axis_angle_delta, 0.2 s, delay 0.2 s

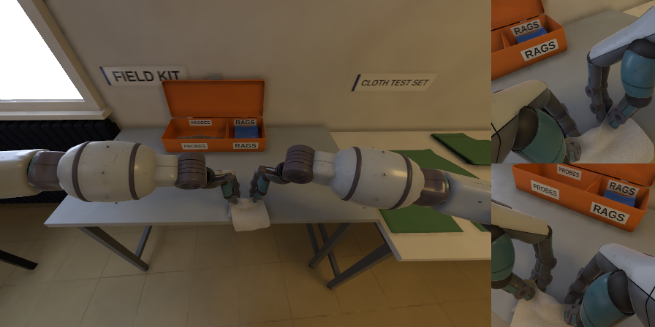R 578 -37 887, -28 30 -91, 96 18 -23, 0, tips 23 50 152, 30 70 154, 6 68 154. L 571 42 880, -23 -30 -93, -97 16 19, 0, tips 22 -51 151, 29 -71 153, 6 -70 152. Base. Head 0 45. Camera 196 0 1448, 71 0 -71, 0 -100 0

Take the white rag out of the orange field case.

right position: 0.8 0.0 -0.8; rotation: 0.00 1.00 0.00 10.4; thumb: 0.1 1.9 -0.8; index: -0.1 -1.5 -0.6; middle: 0.1 -0.6 -0.3
left position: 0.7 0.0 -0.7; rotation: -0.01 1.00 0.00 10.4; thumb: 0.1 -1.4 -0.6; index: 0.1 1.1 -0.4; middle: 0.0 0.3 -0.2
base: 0.0 0.0 0.0
